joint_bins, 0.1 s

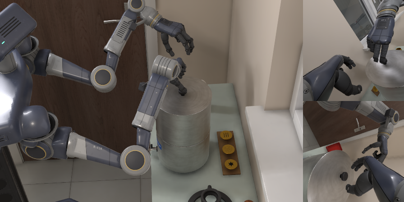R joints 25 83 -52 78 81 -79 -53, 596 -56 393, 50 -1 -87, 1 100 0, 52, tips 15 14 124, 24 80 125, 6 80 125, -10 40 66, -22 39 60. L joints -25 80 51 74 0 -101 -54, 644 79 423, 26 -37 -89, -64 63 -44, 62, tips 15 -9 124, 24 -85 126, 6 -86 125, -10 -40 66, -22 -39 59. Torso joints 554. Base. Camera 161 -1295 1569, 18 70 -69, 95 -30 -5

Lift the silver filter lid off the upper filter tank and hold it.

129 124 127 129 126 130 127 138 128 128 128 128 128 128 128 128 128 128 128 128 128 128 128 128 128 128 128 128 128 128 165 128 128 128 128 128 128 128 128 128 128 128 128 128 128 128 128 128 128 128
